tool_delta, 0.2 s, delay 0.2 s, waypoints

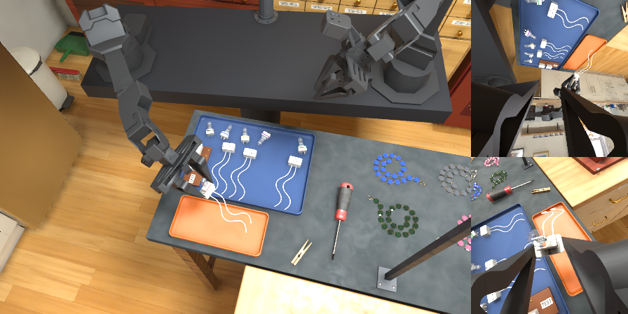R -126 754 340, 57 75 -33, -49 -1 -87, 34. L 132 598 486, -67 74 -6, -15 -21 -97, 30. Camera 1746, -6 87 49, 100 7 0

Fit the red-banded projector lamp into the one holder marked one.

R451541525495487513491 L500501500500500501500
